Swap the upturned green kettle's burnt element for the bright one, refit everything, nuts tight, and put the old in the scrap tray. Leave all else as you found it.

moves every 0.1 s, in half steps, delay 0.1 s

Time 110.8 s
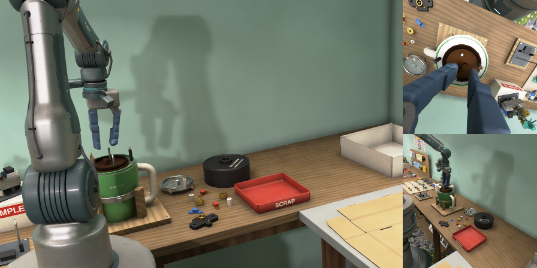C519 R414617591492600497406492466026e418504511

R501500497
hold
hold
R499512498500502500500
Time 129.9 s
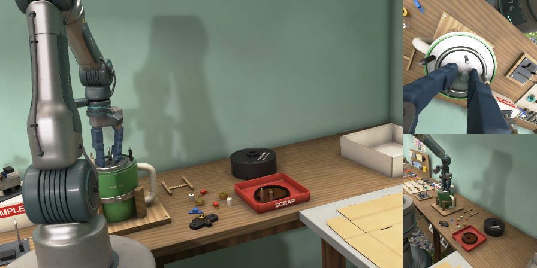C519 R415629590493600495417491445026e418506519

R501482497
R501468497
R501450497
R504440500500500500496
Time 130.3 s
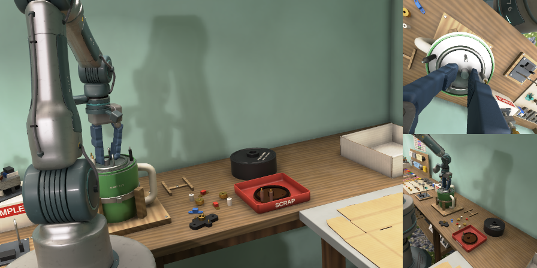C519 R414626590492600495417491445026e418505517

R523446507502494499500
R547458515502484499500
R581472527502468499500
R609484538503454501500
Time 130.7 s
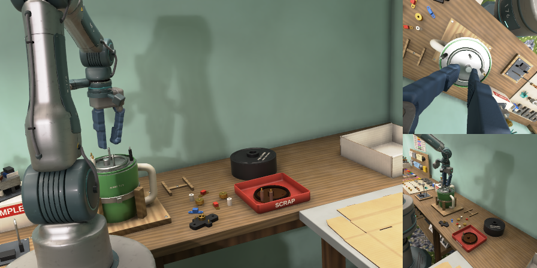C519 R419615592493600496420492441022e419504512

R625500542504442500500
R627518540506432498500
R623540541508424497500
R616558538508420497500
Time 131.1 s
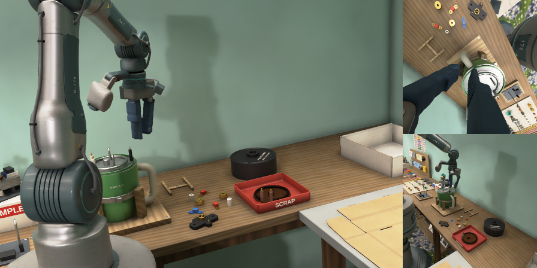C519 R443615600494600496450494414022e426507521

R603580532507418496500
R586598528506420494500
R566614522504424495500
R550622516504432495500
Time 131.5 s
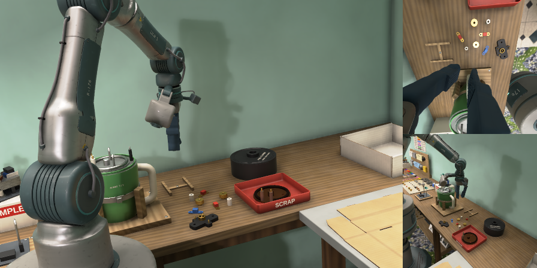C519 R465631608497600498505498400022e437515535

R531618509505446497500
R517604504505458497500
R506580501502472496500
R500556500502484496500
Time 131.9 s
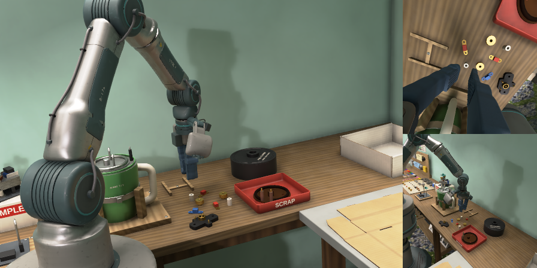C519 R474655611499600499545500411022e446525548

R497534499
R496520498
R496508498
hold
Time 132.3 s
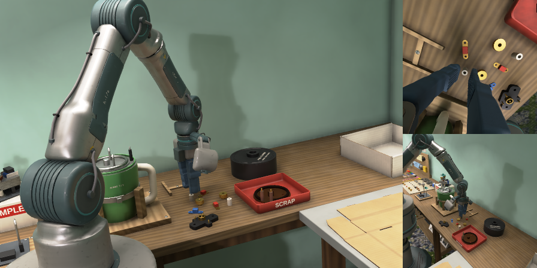C519 R474664611500600500551500414022e447529552

hold
hold
hold
R498506501
R498516501498500501500
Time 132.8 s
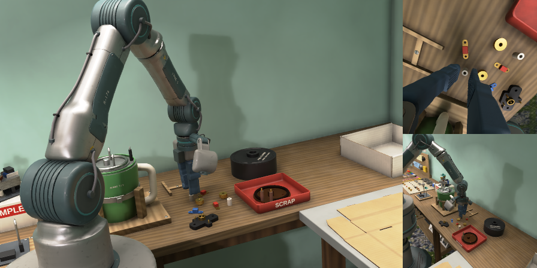C519 R474665611500600500551500414022e447530552

R497522499
R497520499
R496516500
R495512503
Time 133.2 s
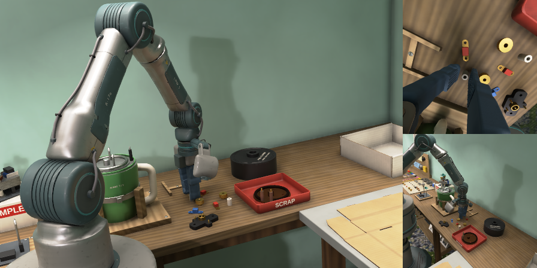C519 R474670611500600499551500414022e448532555

hold
hold
R499496498502500499487
hold
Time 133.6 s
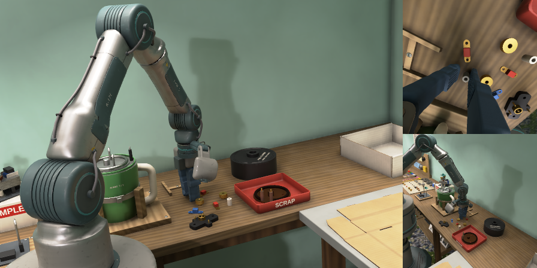C519 R473671612500600500551500414022e449534556

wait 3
R499498498500500500496
hold
hold
R497486499
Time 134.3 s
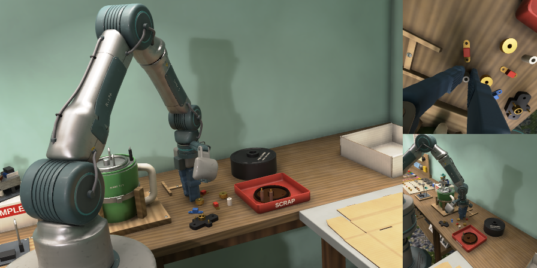C519 R473671612500600500551500414012e449533556

R497472499
R496456498
R496444498500502500500
R493422497500506500500
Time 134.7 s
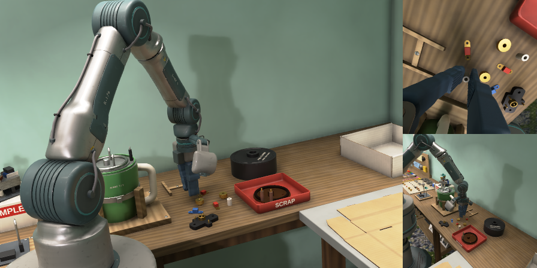C519 R473665612500600500551500414012e447531553

R486400497497508499500
R474384493497510499500
R463378490497512499500
R449380487500514500500
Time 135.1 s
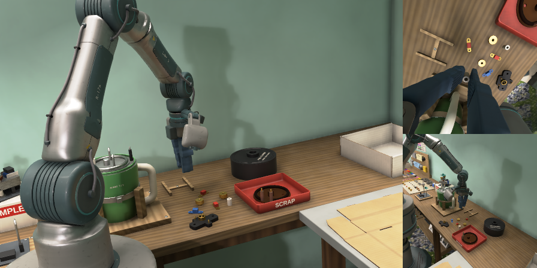C519 R469644611501600499545499411012e442521544

R434388485500516500500
R419400480498516501500
R405412477498516501500
R391430474498516501500
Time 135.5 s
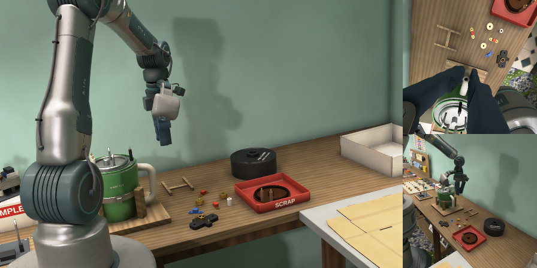C519 R455621608501600499535499406012e432511530

R383448472498516501500
R380468471498512501500
R383486472498510501500
R405506477498508501500
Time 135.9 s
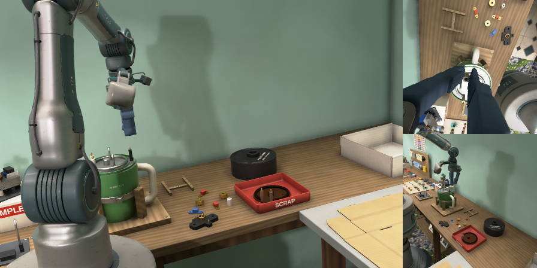C519 R431612602502600499525498403012e422506519

R433520483
R466524491
R488520496
hold
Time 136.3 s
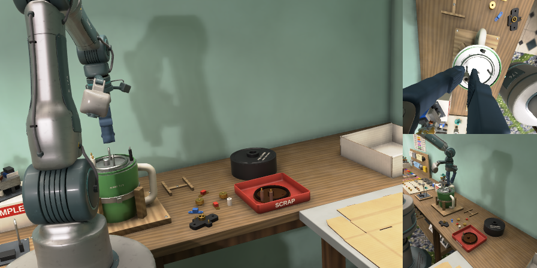C519 R419616599501600498522498403012e418505517

R501504497
hold
R501498497
hold
R501500497
R501502497500502500500
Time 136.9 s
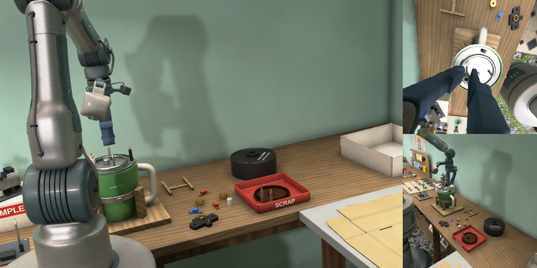C519 R419617599501600498522498403012e418505518

R501506497
R501506497
R501508497
R501508497
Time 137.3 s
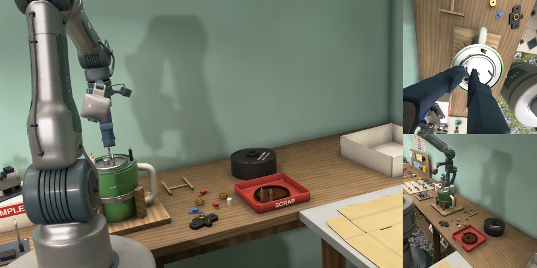C519 R419618599501600498521497402012e418506519

R501508497
R499508498
R499508498
R501508497
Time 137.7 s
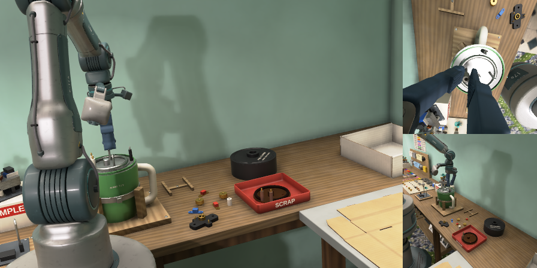C519 R419620599501600498521498402012e418506520

R501504497
R499500498
R499498498
R501498497
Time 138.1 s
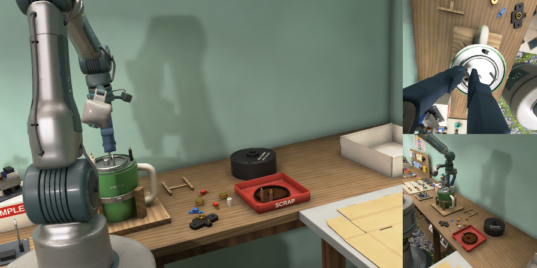C519 R419622599501600498521497402012e418506520

R502498496
R503498498
R502498499
R500498500
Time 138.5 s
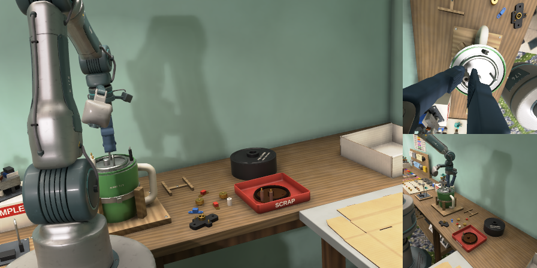C519 R419622599501600498522498402012e418506520

hold
R499500498
R499504498
R501506497
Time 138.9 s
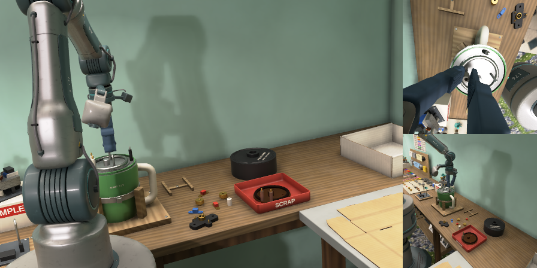C519 R419622599501600498521498402012e418506521

R501508497
R501508497
R501508497
R501508497
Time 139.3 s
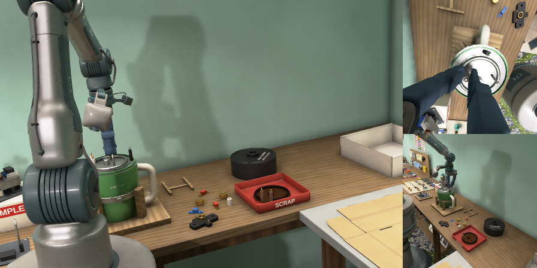C519 R419624599501600498521498402012e418507522

R501508497
R499508498
R499508498
R501508497
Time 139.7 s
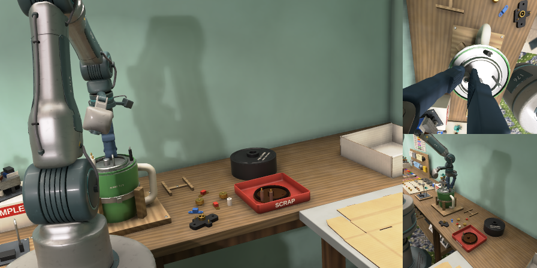C519 R419627599501600498521498402012e418507523

R501508497
R501508497
hold
hold
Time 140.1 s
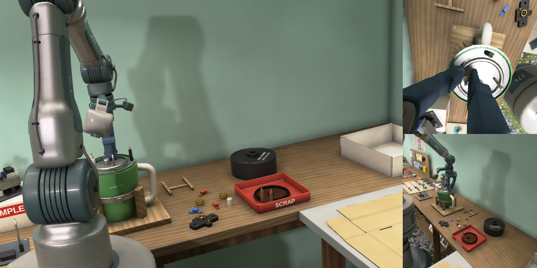C519 R419628599501600498522498402012e418507524

hold
R501500497500500500510
hold
R501498497
hold
R501494497
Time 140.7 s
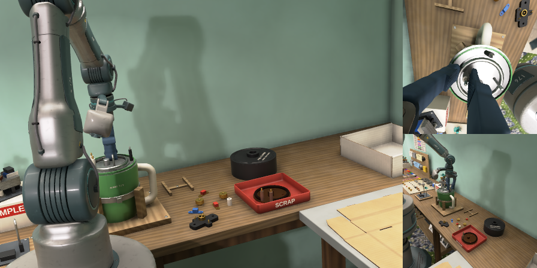C519 R419628599501600498521498402022e418508524

R501484497
R501468497
R501452497
R503442498500502500500
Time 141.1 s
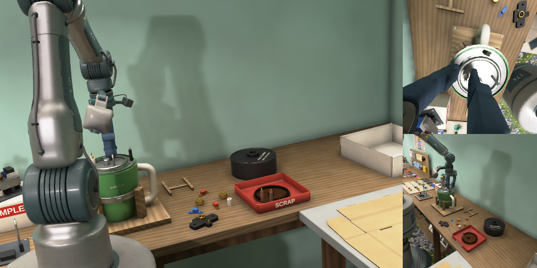C519 R419624599501600498521498402022e418507522

R522446498500512500500
R549454500500528500500
R587470502502556499500
R615486503501580497500
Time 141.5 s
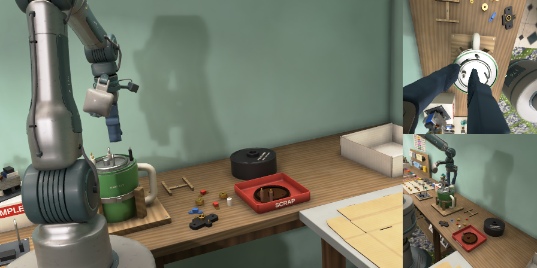C519 R426614599500600498507498400022e419505517

R625502504501594497500
R621514504501602497500
R611522503501606497500
R603526502502606496500
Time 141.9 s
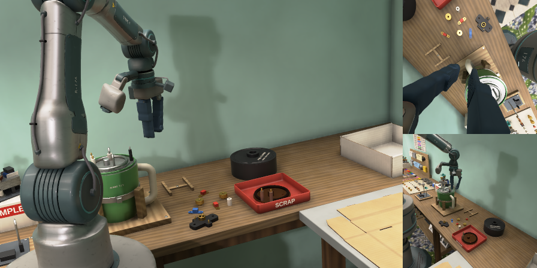C519 R452615600499600498441498419022e426507520

R595530501501606494500
R592536499500606496500
R589544503501606497500
R587550502502604496500
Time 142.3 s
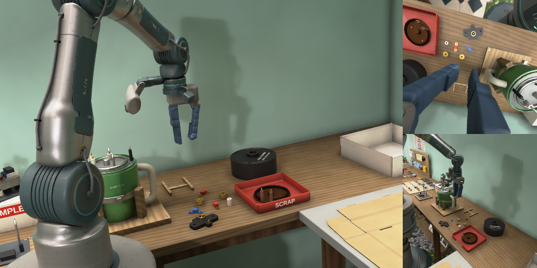C519 R472622601500600498401499483022e435510526

R581558501502604496500
R578566500502604496500
R575582502501606497500
R568596502501604497500
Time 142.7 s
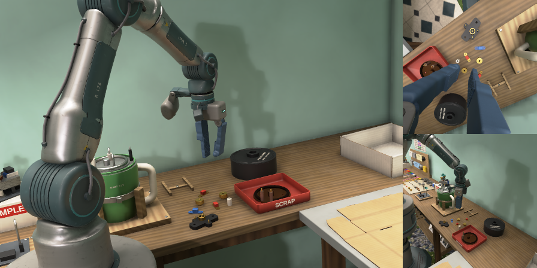C519 R490635602499600499417500556022e446517534

R552606500501592497500
R535606499502576496500
R516586499502552496500
R504562500502530499500
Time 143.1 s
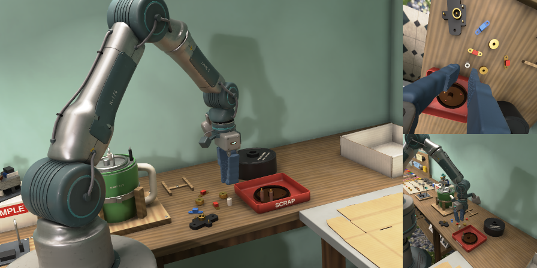C519 R500657602499600499467500594022e458528544

R497538499502514499500
R497524499
R497510499
hold
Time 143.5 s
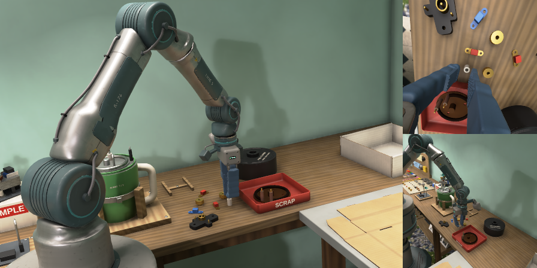C519 R500665602499600500476500597022e461533548

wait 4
R497496499
hold
hold
hold
R497506499
R494516499499498498500
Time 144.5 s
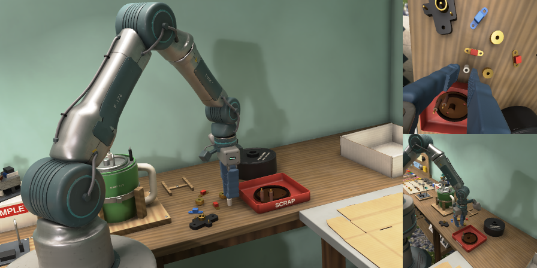C519 R500665602500600500475500597022e461533548

R494520499
R497518499
R500516496
R500510493
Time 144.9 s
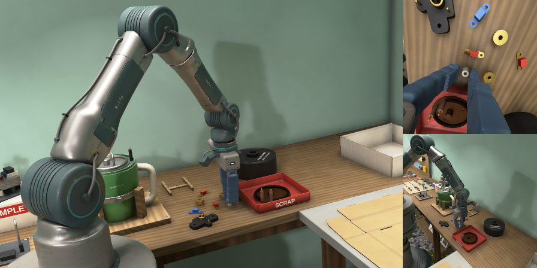C519 R500670602500600499475501597022e462535550

R500504493502500499500
hold
hold
hold
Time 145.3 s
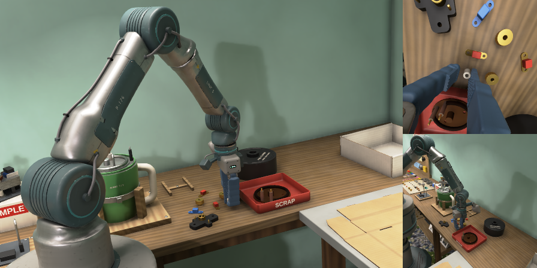C519 R500671602501600500475500597022e463536550

R496496498500500500487
hold
hold
R499498498
hold
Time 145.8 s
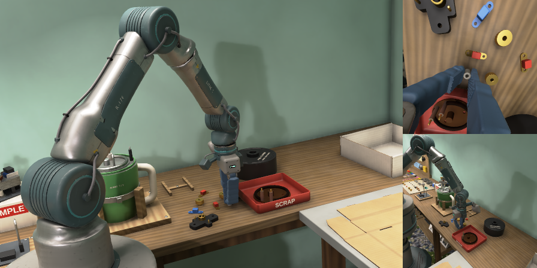C519 R500671602501600500475500597013e463536550

R499498498500500500496
hold
hold
R499486498500500500504
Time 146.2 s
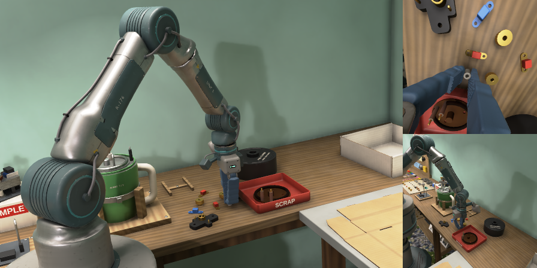C519 R500671602500600500475500597012e463536550

R497472499
R493452497
R485436495500498500500
R467414492500496500500
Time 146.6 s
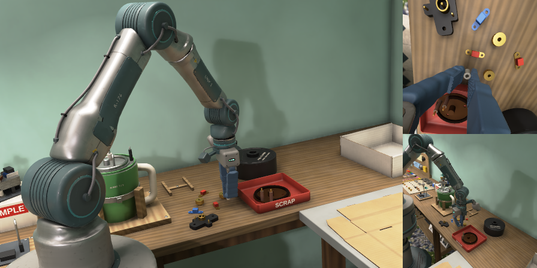C519 R500664601500600500475500597012e461533548

R447400491500496500500
R429396488500494500500
R417400484501492502500
R407406483501492502500
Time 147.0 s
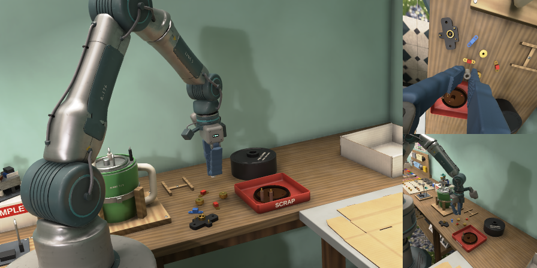C519 R488645599501600501471500596012e450521538

R400410480499492503500
R396418481499490503500
R391422481499490503500
R387428479499490503500
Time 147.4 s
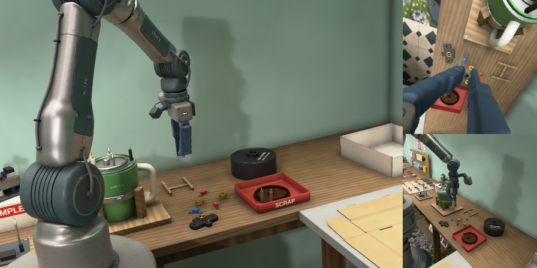C519 R467627595500600502464499593012e436510525

R385434478499490503500
R382442478501492502500
R379450477501492502500
R382468478499494503500
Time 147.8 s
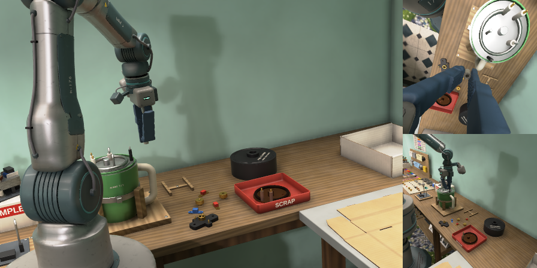C519 R443614591501600502459498591012e424504511

R393486480499494503500
R422512485
R454530491
R481534496
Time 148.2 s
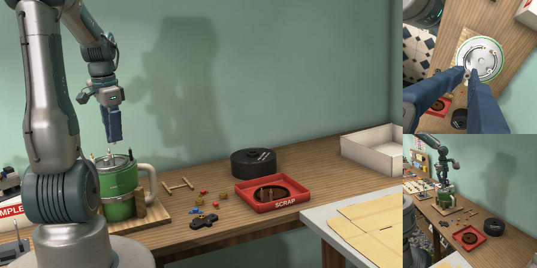C519 R424613587500600502455498589012e419502503

R496522498
R501510497
hold
hold
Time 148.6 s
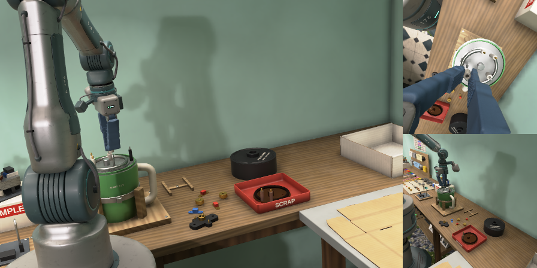C519 R423617587499600502455498590012e419503506

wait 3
R501498497
hold
hold
R502498499
hold
hold
R501500497500498500500
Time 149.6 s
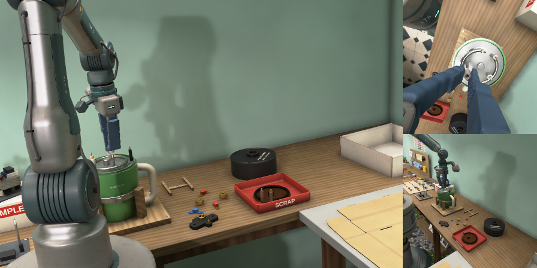C519 R423617587499600502455498589012e419503506

R502502499
R502506499
R502508499
R501510497
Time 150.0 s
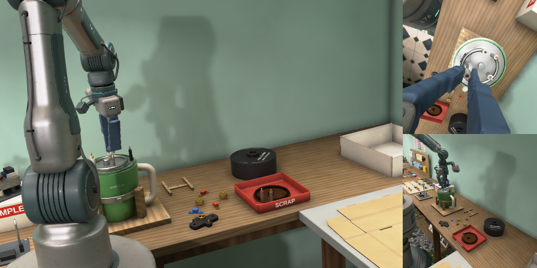C519 R423618588499600502455498589012e419503507

R499508498
R498512497
R499498498
hold
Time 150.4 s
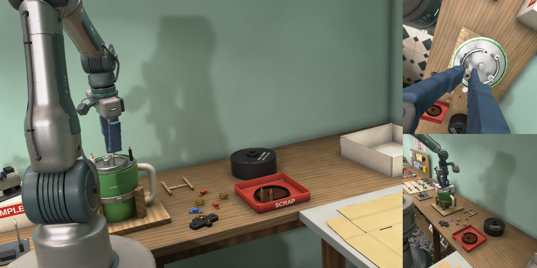C519 R423619588499600502455498589012e419503508

hold
R501498497
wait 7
R501500497
hold
hold
R499500498
hold
R498500497
hold
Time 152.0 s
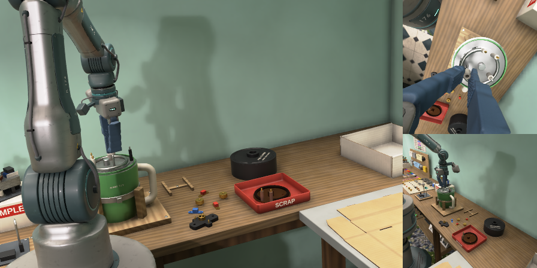C519 R423619588499600502455498589012e419503507

R500502496
hold
R503500498
R502500499
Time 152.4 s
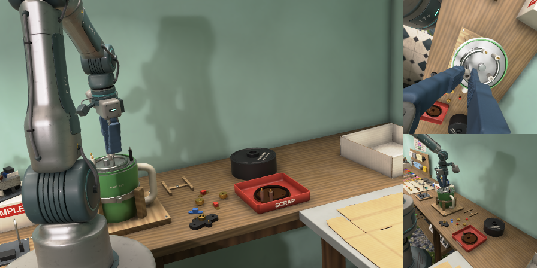C519 R423620587499600502455498589012e419503507

R499504498
R499506498
R499508498
R502504499
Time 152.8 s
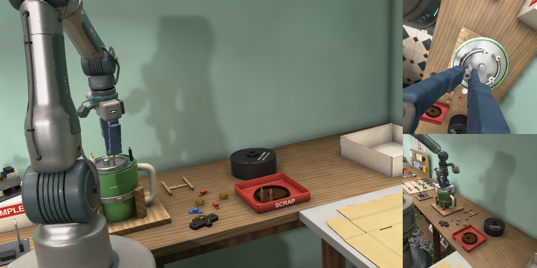C519 R423621587499600502455498589012e419503508

hold
R500498500
hold
R498500501
R497500499
R499500498
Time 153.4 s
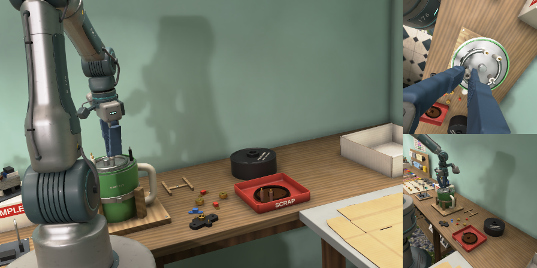C519 R423622587499600501455498589012e419503509

R501498497
R501498497
hold
R502502499
R499506498
R499510498
